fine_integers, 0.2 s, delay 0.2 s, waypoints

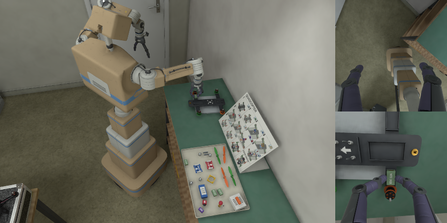R 457 -334 55, 0 0 -100, -68 74 0, 17, tips 0 -18 146, 0 16 147. L 383 144 280, 0 0 -100, 0 -100 0, 126, tips 0 75 146, 0 -74 147. Base. Camera -632 -974 1293, 50 43 -75, 64 -77 -1
45684,-33431,5483,11387,-29277,-35,1706,0,-1779,14584,0,1587,14700,38347,14397,27954,-31397,5,10,12610,0,7454,14602,0,-7406,14654,0,0,0

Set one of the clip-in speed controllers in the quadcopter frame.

45656,-33437,5603,11447,-29278,22,2390,0,-2179,14584,0,1987,14700,38355,14396,27947,-31405,4,-5,12610,0,7454,14602,0,-7406,14654,16,8,4
